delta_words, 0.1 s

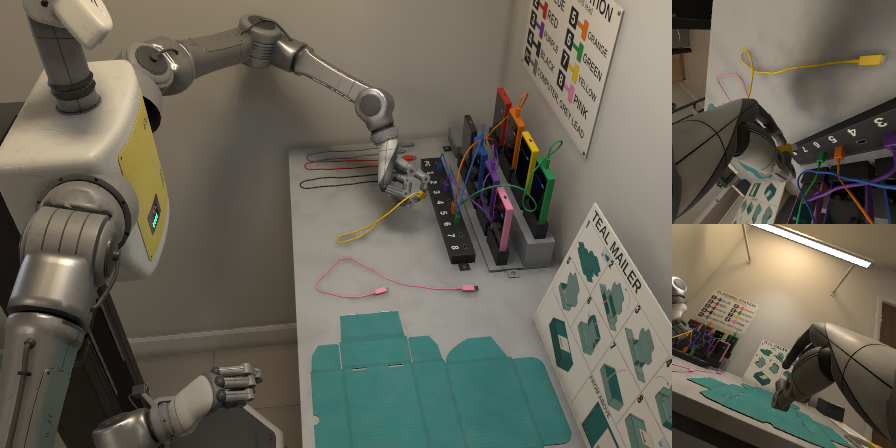R -175 927 663, 81 45 38, 47 -88 2, 9, tips 17 33 122, 18 68 124, 7 47 81, -11 44 71. L 161 917 1164, 82 45 -36, 57 -69 44, 2, tips 18 -38 122, 19 -65 122, 7 -48 68, -11 -46 60. Base. Camera 1025, -3 65 76, 100 4 0

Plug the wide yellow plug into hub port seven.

R right 0t500500500i500500500m500500500r500500500 L right 14 down 3 near 20 tipnear 12 ccw 10 tipleft 2 close 2t504469482i507529479m500499500r500500500 B500500500
